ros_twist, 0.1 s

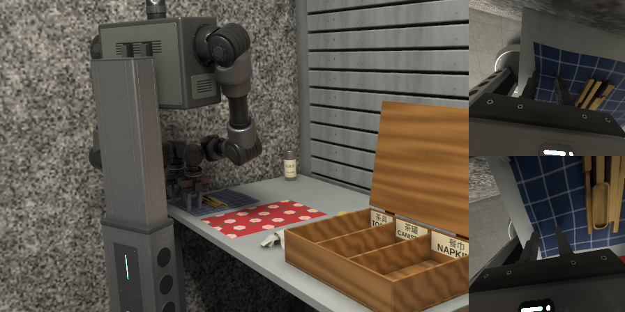R 276 98 23, 5 11 -99, 90 -43 0, 32. L 325 220 20, 0 0 -100, 90 -43 0, 32. Base. Camera -1256 -1229 639, 79 58 -21, 58 -81 -6

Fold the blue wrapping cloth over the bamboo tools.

right_twist: {linear: {x: 0.000, y: 0.000, z: 0.000}, angular: {x: 0.00, y: 0.00, z: 0.00}}
right_gripper: {position: 0.032}
left_twist: {linear: {x: 0.000, y: 0.000, z: 0.000}, angular: {x: 0.00, y: 0.00, z: 0.00}}
left_gripper: {position: 0.032}
cmd_vel: {linear: {x: 0.000, y: 0.000}, angular: {z: 0.00}}
